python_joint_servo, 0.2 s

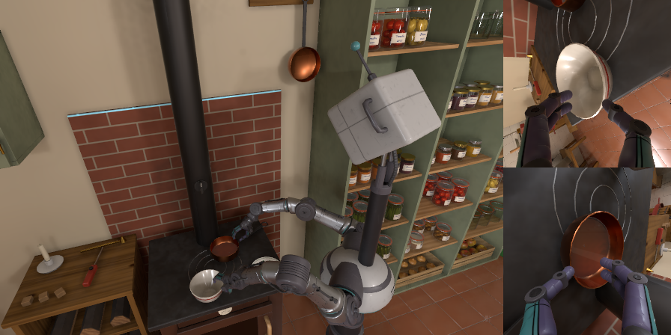R joints 114 -1 16 42 20 -46 -51, 534 -49 918, 40 49 -77, 57 53 63, 28, tips 0 -20 96, 8 19 97, -8 19 97. L joints 152 21 3 106 -38 -4 14, 448 227 950, 69 -12 -71, -71 8 -70, 32, tips 0 22 96, 8 -21 97, -8 -21 96. Torso joints 235. Camera -24 793 1838, 42 -77 -48, -89 -46 -4
right.servo_j([1.986, -0.020, 0.273, 0.727, 0.342, -0.807, -0.893])
right.gripper.move(0.028)
right.move_thumb(0.000, -0.020, 0.096)
right.move_index(0.008, 0.019, 0.097)
right.move_middle(-0.008, 0.019, 0.097)
left.servo_j([2.648, 0.369, 0.050, 1.843, -0.670, -0.074, 0.248])
left.gripper.move(0.032)
left.move_thumb(0.000, 0.022, 0.096)
left.move_index(0.008, -0.021, 0.097)
left.move_middle(-0.008, -0.021, 0.096)
torso.move(0.235)

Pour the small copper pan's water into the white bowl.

right.servo_j([1.975, -0.025, 0.272, 0.713, 0.342, -0.809, -0.891])
right.move_index(0.008, 0.020, 0.097)
right.move_middle(-0.008, 0.020, 0.097)
left.servo_j([2.642, 0.361, 0.034, 1.840, -0.677, -0.053, 0.242])
left.move_index(0.008, -0.021, 0.096)
left.move_middle(-0.008, -0.022, 0.096)
